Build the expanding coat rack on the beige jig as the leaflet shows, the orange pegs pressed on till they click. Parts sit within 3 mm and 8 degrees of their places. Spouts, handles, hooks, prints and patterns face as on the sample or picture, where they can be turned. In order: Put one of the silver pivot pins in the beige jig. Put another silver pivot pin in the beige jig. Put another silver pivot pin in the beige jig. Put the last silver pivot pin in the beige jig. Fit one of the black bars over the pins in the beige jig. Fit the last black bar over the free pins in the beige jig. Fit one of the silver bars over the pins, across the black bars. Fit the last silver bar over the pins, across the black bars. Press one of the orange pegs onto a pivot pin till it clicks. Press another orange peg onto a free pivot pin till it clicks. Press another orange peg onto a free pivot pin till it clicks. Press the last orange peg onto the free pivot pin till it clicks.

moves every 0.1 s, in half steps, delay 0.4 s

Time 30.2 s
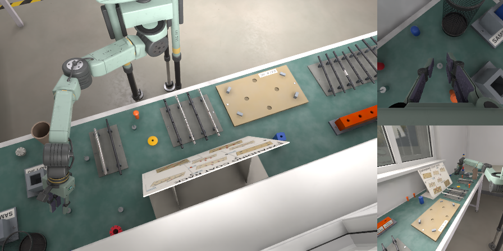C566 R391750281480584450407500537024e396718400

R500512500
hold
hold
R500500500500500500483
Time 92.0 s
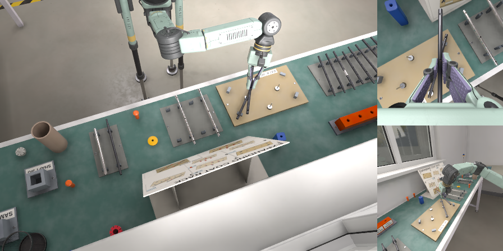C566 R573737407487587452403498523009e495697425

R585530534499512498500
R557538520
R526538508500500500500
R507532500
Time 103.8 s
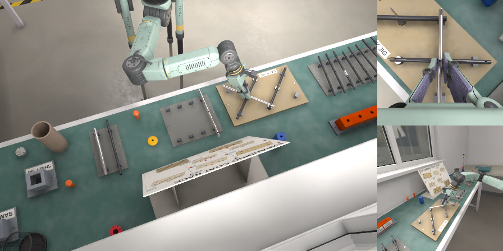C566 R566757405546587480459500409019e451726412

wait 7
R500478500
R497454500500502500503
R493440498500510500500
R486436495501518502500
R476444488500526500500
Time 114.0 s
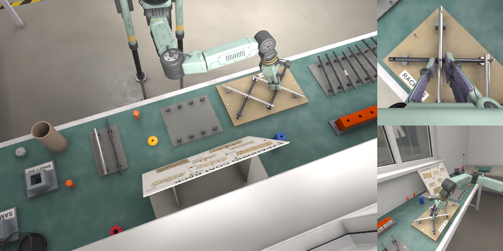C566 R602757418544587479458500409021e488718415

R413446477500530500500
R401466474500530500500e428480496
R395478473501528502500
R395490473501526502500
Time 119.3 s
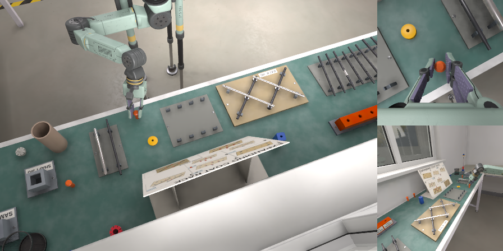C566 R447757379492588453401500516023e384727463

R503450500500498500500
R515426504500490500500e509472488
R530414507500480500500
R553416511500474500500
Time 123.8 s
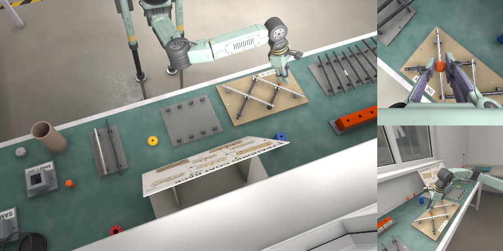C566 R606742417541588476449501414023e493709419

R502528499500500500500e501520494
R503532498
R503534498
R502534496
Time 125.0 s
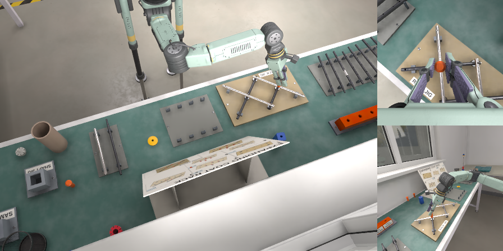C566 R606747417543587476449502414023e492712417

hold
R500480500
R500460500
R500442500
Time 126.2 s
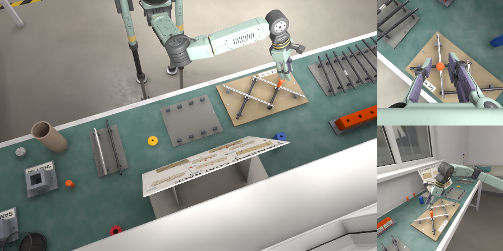C566 R605732417542587476449501414037e494705420

B515503500
B531507500
B544510500
B551512500
B554513500
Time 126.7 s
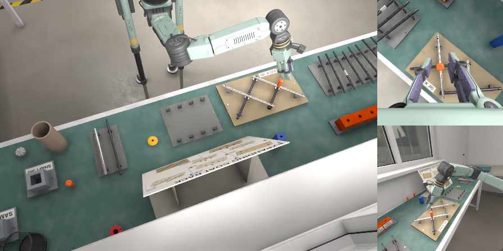C566 R607732415543587475449501414037e495705418

B551512500
B541509500
R498498501 B527506500
B512503500
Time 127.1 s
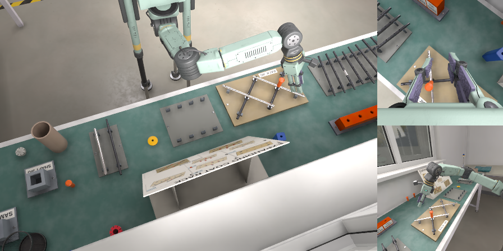C566 R618732396543587476449501414037e506705400

hold
hold
hold
hold
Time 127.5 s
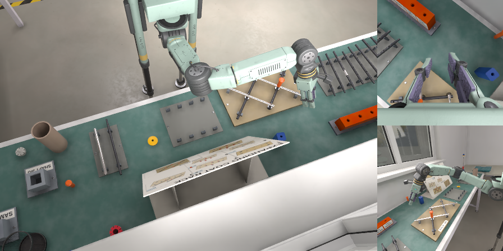C566 R625733384542587476449501414037e512705388

hold
hold
R493500483500508500500
R487500465500518500500
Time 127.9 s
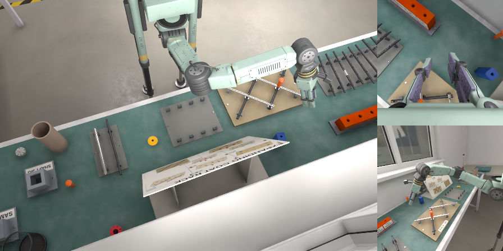C566 R624733384543587476449501414037e512705388

R478502447497526500500
R471502434497532500503
R468500427497536500500
R467502425497536500500
R468502427497536500500
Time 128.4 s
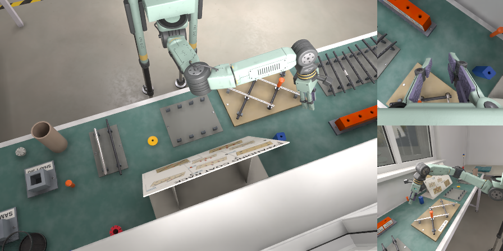C566 R622733380540587472441501419037e511704388

R468500424497538500500
R470500425497536500500
R468502427497536500500
R468504429497536500500
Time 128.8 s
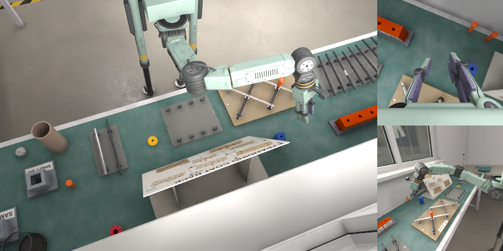C566 R615733364532586461422500437040e508703388

R469504428496536498500
R470506430496538498500
R471510434497536500503
R474516437497528500500
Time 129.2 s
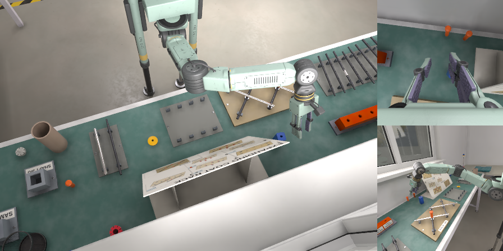C566 R609733348520586452408500461040e509702389

R474524437497520500500
R481532457
R491534482500502500500
R498528494
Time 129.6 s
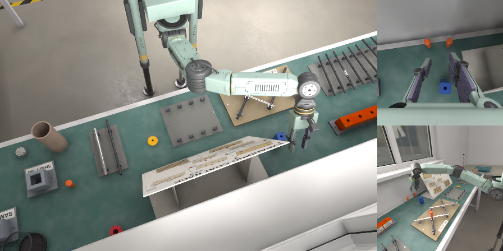C566 R602735333507585447401500487042e513703389

R500520497
R500510500
hold
hold
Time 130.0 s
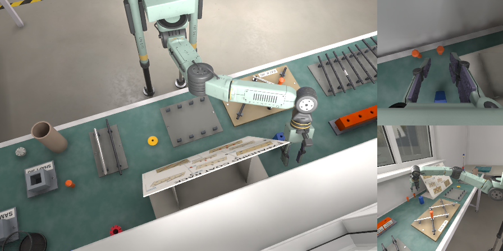C566 R599742325504584446400500493043e512707388

hold
hold
hold
hold
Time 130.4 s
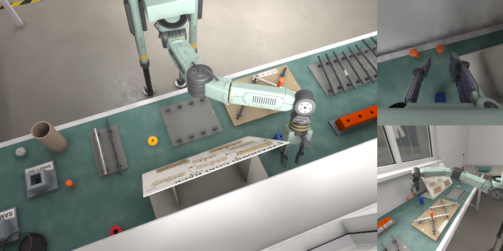C566 R599744325504584446400500493043e512707387

R498500501
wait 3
R503512483500500500497
R504524465500500500494
R504536452
R504540448500500500497
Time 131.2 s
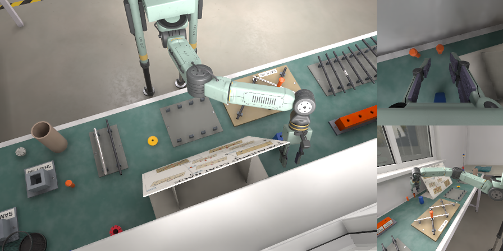C566 R598744325504584446400500493043e512707387

R503540450
R503536460
R502528476
R501522492
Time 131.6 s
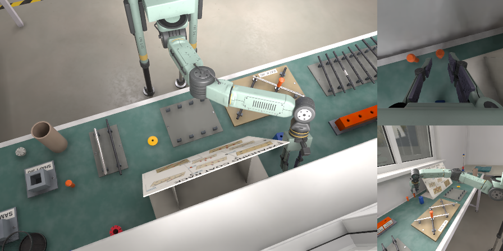C566 R599749317504584447400500493036e517712387

R500510500
hold
R500500500
R500500500500500500465
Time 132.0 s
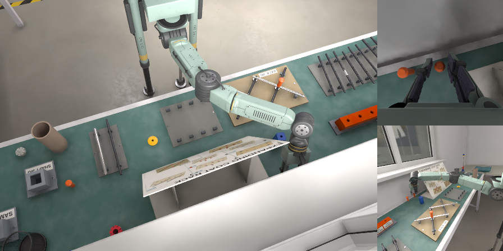C566 R600756310504584447400500493035e520716388

hold
hold
hold
hold
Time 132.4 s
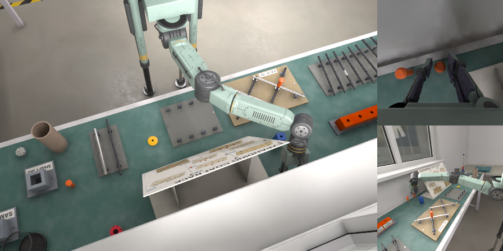C566 R600757310504584446400500493034e519716387

hold
hold
hold
hold
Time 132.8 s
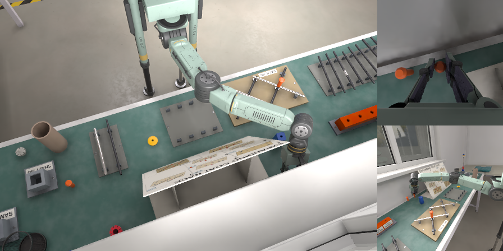C566 R600757310504584446400500493023e519716387

hold
R500482510
R498462524
R495446551
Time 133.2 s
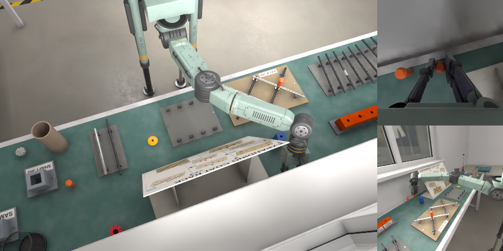C566 R600757310504584446400500493022e519716387

R495440574
R493440582500496500500
R491442586501488502500
R489444590503478500500
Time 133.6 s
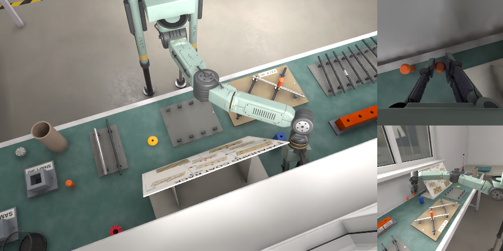C566 R599750316504584446400500493022e516712387

R487448594503470500500e441486491
R481456596503468500500e440504487
R477464597501466502500e440502490
R469472600501464502500
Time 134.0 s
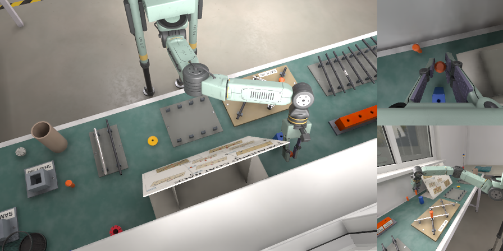C566 R598737334509584446401500484022e505703387

R465482601503466500500
R463492597503466500500
R461498601503466500500
R465500603503466500500
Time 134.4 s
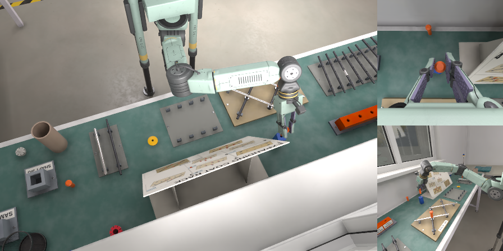C566 R592729356522584450409500459022e492702385

R471502606503466500500
R478502608501464502500e478514497
R484500606501466502500e492514496
R489500610503466500500
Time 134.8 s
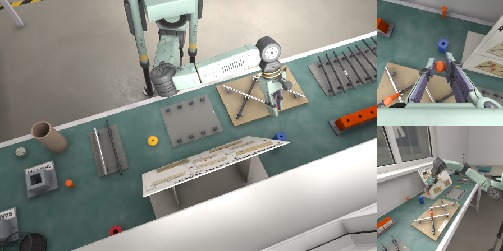C566 R584728377534584457421501438022e479703385

R497502610503466500500
R500504612503464500500
R504510606503466500500
R505528594502474499500
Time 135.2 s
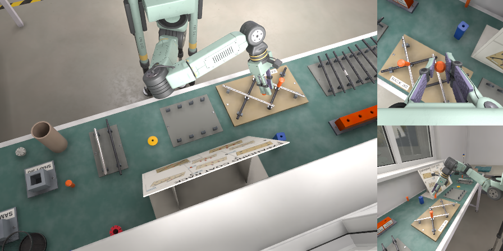C566 R581728400543584467439500421022e476705384

R503544575502484499500e532512496
R503546545
R502540516
R501530504
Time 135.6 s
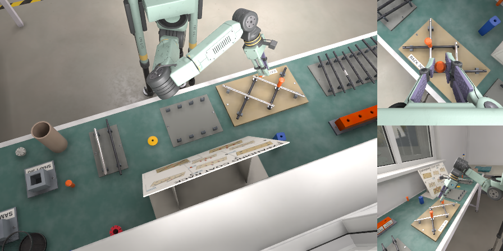C566 R581731422549584478458501409022e481705384

R498520501
R500510500
hold
hold
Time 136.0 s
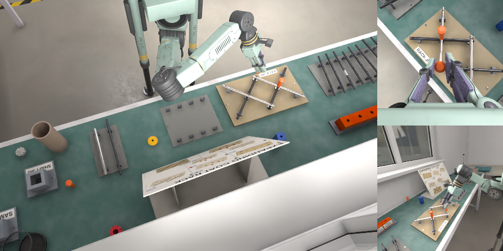C566 R581740428550584480461502408022e484708383

hold
R500508500500500503500
R500518500498500504500
R502522499
R500520500
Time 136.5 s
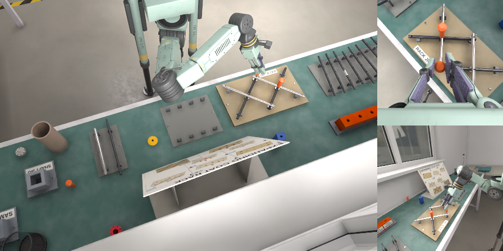C566 R581741428550584480461502408022e483708382

R500520500
R502524499501500502500
R502528499
R502532499
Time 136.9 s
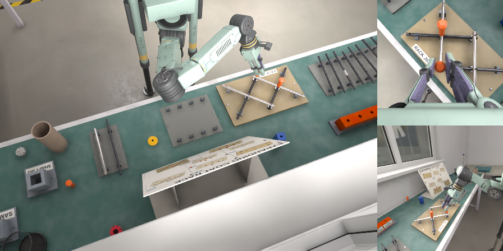C566 R581745428549585479461500408022e484709382

R502528499
hold
hold
R500514500
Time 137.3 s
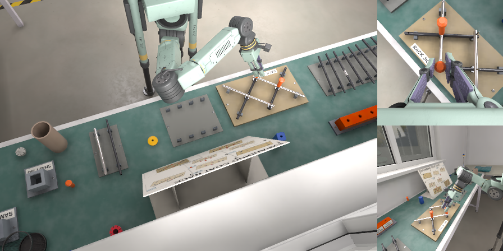C566 R581747428549584479461500408023e484710382

R498504501502498503514
R498502501
R500502500501500502500
hold
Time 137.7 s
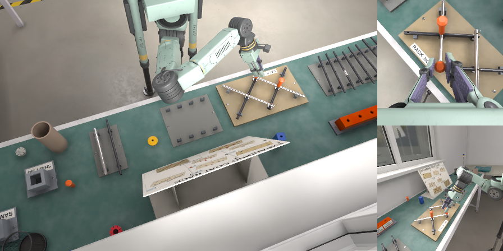C566 R581747428550584479461500408022e484710382

hold
hold
hold
hold
